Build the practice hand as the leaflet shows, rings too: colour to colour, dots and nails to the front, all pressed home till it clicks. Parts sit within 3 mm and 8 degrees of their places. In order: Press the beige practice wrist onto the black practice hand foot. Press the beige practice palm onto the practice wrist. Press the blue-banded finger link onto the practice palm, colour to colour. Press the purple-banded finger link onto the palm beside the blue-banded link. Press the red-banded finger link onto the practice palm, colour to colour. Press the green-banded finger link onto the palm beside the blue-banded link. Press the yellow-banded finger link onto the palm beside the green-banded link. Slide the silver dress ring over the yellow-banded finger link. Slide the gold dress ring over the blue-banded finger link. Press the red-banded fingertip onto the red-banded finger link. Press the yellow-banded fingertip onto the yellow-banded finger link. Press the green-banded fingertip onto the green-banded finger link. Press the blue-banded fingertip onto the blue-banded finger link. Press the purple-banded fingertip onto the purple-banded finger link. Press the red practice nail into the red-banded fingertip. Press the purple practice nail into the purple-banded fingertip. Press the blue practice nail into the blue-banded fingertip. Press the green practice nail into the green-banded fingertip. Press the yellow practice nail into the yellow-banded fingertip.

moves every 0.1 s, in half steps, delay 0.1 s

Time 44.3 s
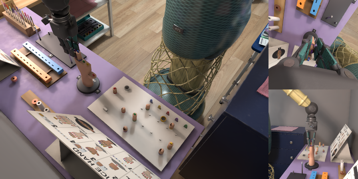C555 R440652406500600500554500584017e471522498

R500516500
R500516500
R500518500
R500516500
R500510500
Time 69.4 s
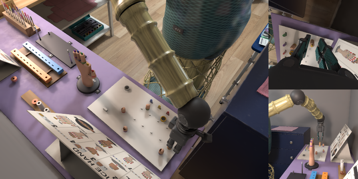C555 R545680319500600500434500425028e485574412

hold
R502508498500498500503
R504520497500496500500
R504534497
R502538500e498524488
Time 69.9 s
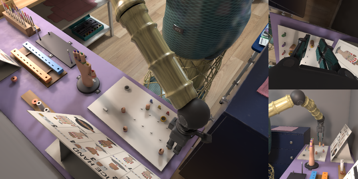C555 R545682319500600500435500424031e485575411

R500534500
R500524500
R500512502
hold
hold
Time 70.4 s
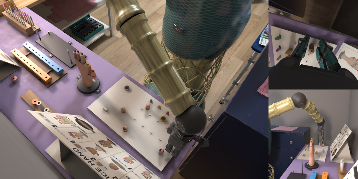C555 R545689319500600500435500424031e485579409

hold
R500500500500500500469
hold
hold
hold
R502496500
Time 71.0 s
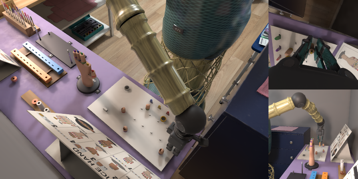C555 R545689319500600500435500424017e485579409

R502486500
R500472500
R493456507
R482444515e480470527
R464436530e464464542
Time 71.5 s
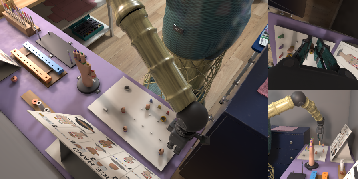C555 R545684319500600500435500424017e485576411

R448434544e452456556
R437436554e445454565
R430442559e442458569
R426448562e440464574
R425452564e441468576
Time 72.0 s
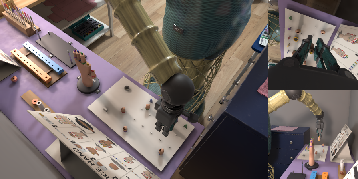C555 R531667331500600499435499424017e472564426

R425454564e443470577
R423456564e445474581
R421460566e446478583
R421462566e448482585
R423462566502500500500e452484586
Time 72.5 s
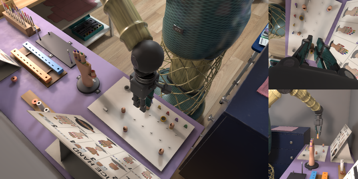C555 R510655348500600499435500424017e456557448

R423462566e454490588
R421464566e455492590
R419466567e457496589
R419468569e461498591
R419470569e465502590
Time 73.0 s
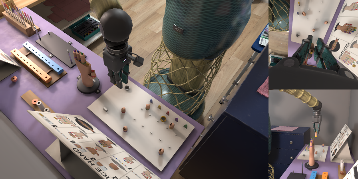C555 R489645366500600499435500424017e443554473

R419472567e467506590
R421474566e469510588
R428480561e473512579
R439486552e480512566
R453498539e485512547
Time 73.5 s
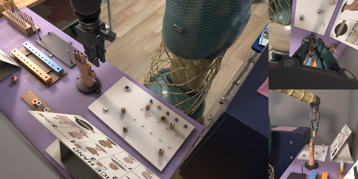C555 R468638384501600499435500424017e434556497

R467508525
R484526513
R495540505
R500538500
R502528500
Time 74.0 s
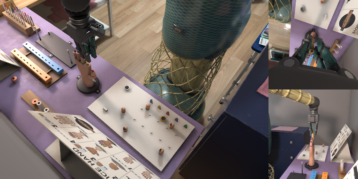C555 R461642390500600500435500424017e431559504

R502514500
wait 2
R500500500
hold
R500502500500502500500
R500504498500504500500
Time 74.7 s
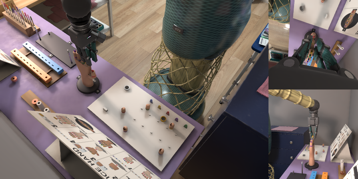C555 R461646390500600500435500424017e430560503

R500506498e495508497
R500508500
R500510500
R502510500
R502508500
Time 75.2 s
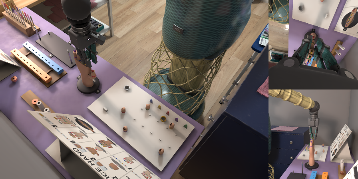C555 R460648390500600500434500425017e430561503

hold
hold
hold
R502508500
R502516500
R500518500
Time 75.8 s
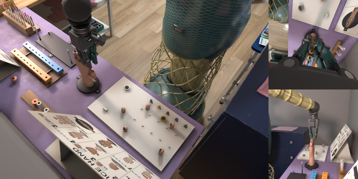C555 R460650390500600500434500425017e429561502

R500520500
hold
hold
R500512500
R500506500
R500500500
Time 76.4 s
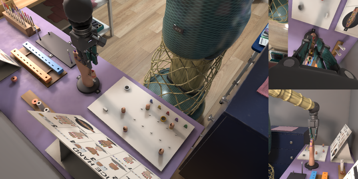C555 R461650390499600500434500425017e430561502

R500498500
hold
R502496500
hold
hold
R502500500
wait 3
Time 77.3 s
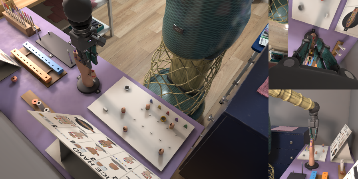C555 R460650390500600500434500425017e430561502

R500500500500500500518
hold
hold
hold
R502494500
R502480500
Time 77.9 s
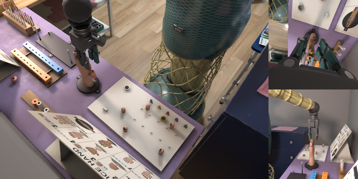C555 R460650390500600500434500425035e430561502

R502468500
R502464500
R510466500
R529476502e508490499
R551490502
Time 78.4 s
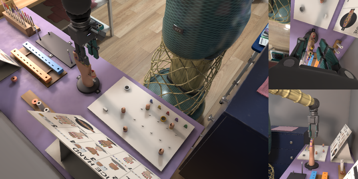C555 R461642390500600500434500425035e432558504

R569508504
R583526504
R585546503e510494460
R579562502500498498500
R569576504
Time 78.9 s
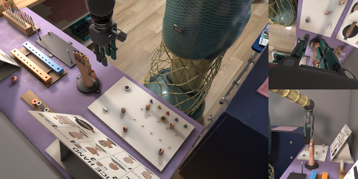C555 R480646391499600500434499425035e436554497

R559584503
R549592503e502520443
R537596503e496528444
R525596502e496530444
R516588502e497530450
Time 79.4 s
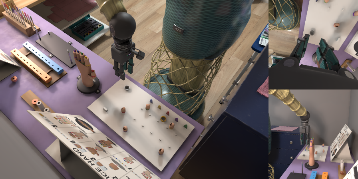C555 R495670392500600500434500425035e437557482

R510576500e496528458
R506558499e497524468
R502542500
R500526502
R500510500500498500500
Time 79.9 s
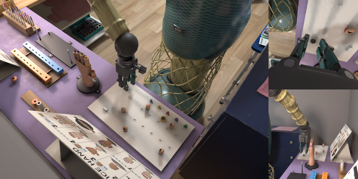C555 R497689392500600500434500425035e436564471

hold
R500500500500500500500
hold
R500504500
R502512500
R502520500
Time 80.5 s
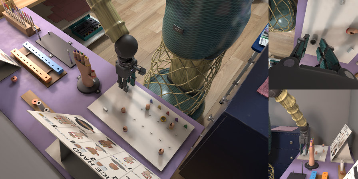C555 R497690392500600500435500424035e436564471

R500522500
R500518500
hold
hold
hold
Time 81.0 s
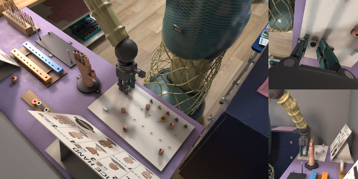C555 R497695392500600500435500424035e436566468

hold
R500500500500500500465
hold
hold
hold
hold
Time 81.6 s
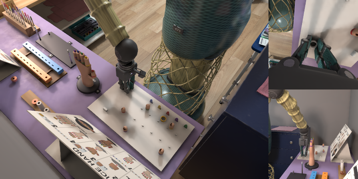C555 R497695392500600500435500424021e436566468

R502490500
R502476500
R500456500e498486525
R498436500e497480537
R492418501e501470548
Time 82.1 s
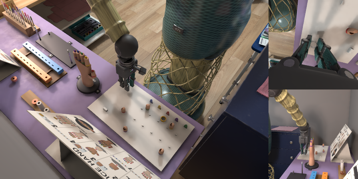C555 R497688392500600500435500424021e436564471

R488406500e502468554
R480402499e500472557
R472402500e501476559
R462408502e499482559
R454410501e497486559
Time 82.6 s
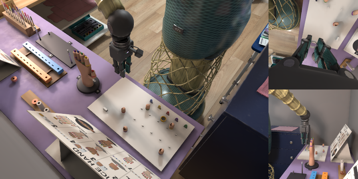C555 R492662392500600500435500424021e436556486

R443418500e494492555
R435424500e492496552
R425434501e489502548
R417444502500498502500e488508544
R417462502e487512536
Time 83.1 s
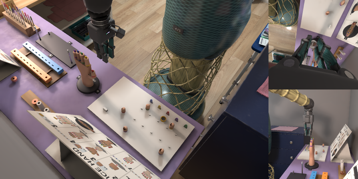C555 R474642393501600500435501424021e434555501

R423480501e488514526
R439498499e488516516
R456512501
R474520500
R490522500
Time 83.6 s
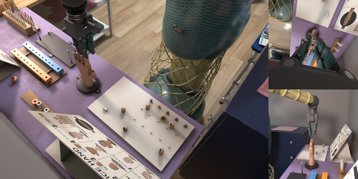C555 R458639393501600500436500424021e431559508

R500514500
R502504500500498500500
hold
R500500500500500500500
hold
R502506498
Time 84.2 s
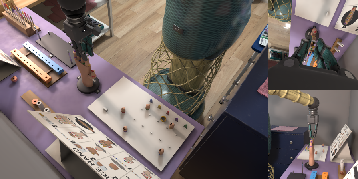C555 R457642393500600500436500423021e430560508

R502514498
R500516500
R500512500
R500510500
R502512500
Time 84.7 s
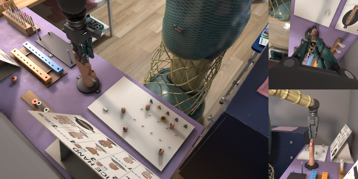C555 R457645393500600500436500423021e430560507

hold
R500504500
hold
hold
R502510500
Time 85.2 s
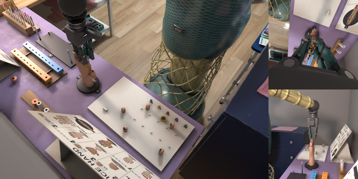C555 R457647393500600500436500423021e429561507

R502522500
R500532500e491516493
R500534500e489516494
R500526500e493510495
R502516500e497504496
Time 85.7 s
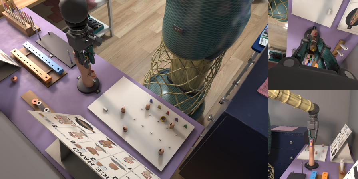C555 R457653393500600500436500423021e428563505

R502508500e498504498
hold
hold
hold
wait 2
R500500500500500500514
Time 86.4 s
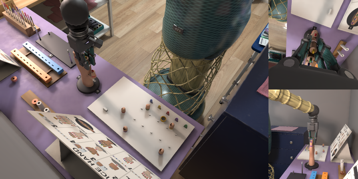C555 R457655393500600500436500423021e427564505

hold
hold
hold
R502492500
R502478500
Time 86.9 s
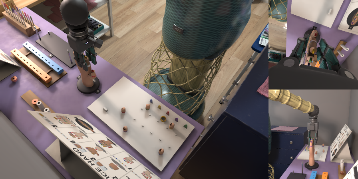C555 R457655393500600500436500423035e427564505

R502458500
R502438500
R508434497500506500500e515478508
R517446491500514500500e516478498
R530464481502524500500e521470481
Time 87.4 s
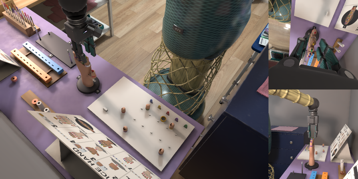C555 R458642393500600500434500425035e430560507

R548482473502538500500e531462463
R569504463500552500500e540458445
R584522455500562500500e548454430
R590534450500568500500e556454417
R590546450500570500500e562458412
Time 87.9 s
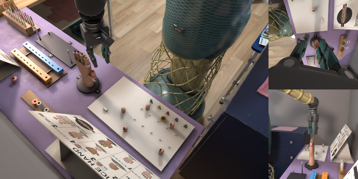C555 R475641384500600500408500461035e439549496

R588552452500570500500e566464411
R584554453498568500500e570468411
R584556453498566500500e573472410
R584560455498566498500
R582562455498564498500
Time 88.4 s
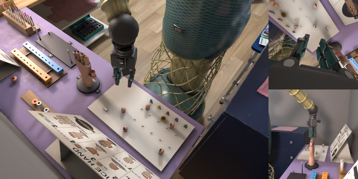C555 R498656371500600501403499524035e458540471

R580562456500562500500
R578564456500562500500e592496409
R578568456498562500500e592504411
R574568456498560498500
R573566461498556498500
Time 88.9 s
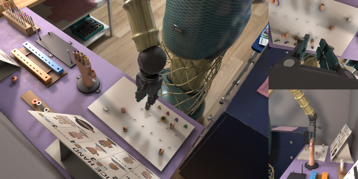C555 R520674359500600501433499574035e484537445

R563562464498550500500
R550552470498540500500
R536540481498528498500
R519528489498516498500
R509516495498508500500
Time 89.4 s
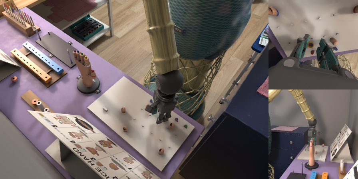C555 R533688351500600501465499594035e505541428

hold
hold
hold
hold
R500512500e491510493
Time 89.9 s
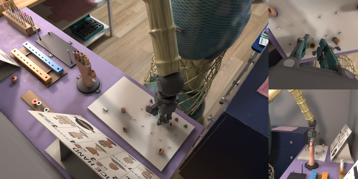C555 R534690351500600500467500595035e507542427

R500522500e492514489
R500524500e500514488
R500518502e502510490
R500510502e501504494
R500504500e502502498
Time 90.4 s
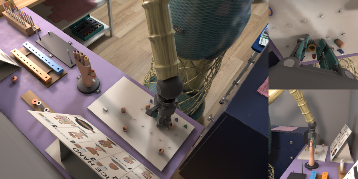C555 R534694351500600500467500595035e507545424

Re502500500
hold
hold
hold
R500500500500500500465
hold
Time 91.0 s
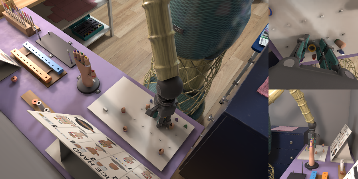C555 R534695351500600500467500595035e507545424

hold
hold
R500492500
R500480500
R498460502
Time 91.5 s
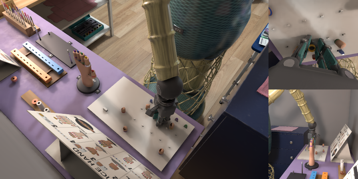C555 R534694351500600500467500595024e507545424

R493440505500502500500
R482424513502506500500
R468416519502512500500e473456561
R454416527500516500500
R440422533500518500500
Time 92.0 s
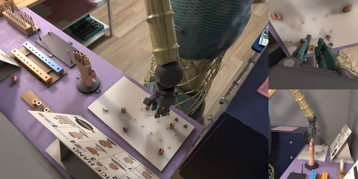C555 R530678353500600500472500596024e504536435

R433428540502522500500
R431434541502524500500e471464573
R426440544502524500500e471468573
R422446546502526500500e474470571
R420450546500528500500e480472570
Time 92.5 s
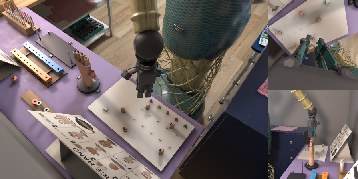C555 R512659364500600500491500600024e496525456

R420454546500528502500e482476567
R418458549502528502500
R416460549502528500500
R416462549500528500500
R414466549500528502500e489486558
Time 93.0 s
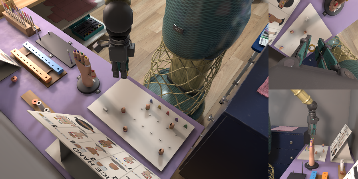C555 R490646377501600500518500598024e490518475

R414468549502528502500e486490555
R412474550502528502500e487492550
R413476552502530502500e491494546
R413480552500530500500
R414488549500528502500
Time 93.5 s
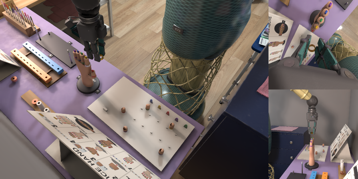C555 R467638390501600500543500590024e486516490

R420496546502526502500
R435504538502522502500e488502516
R450514528500518502500e485504508
R466522519500512502500e490506498
R487522508
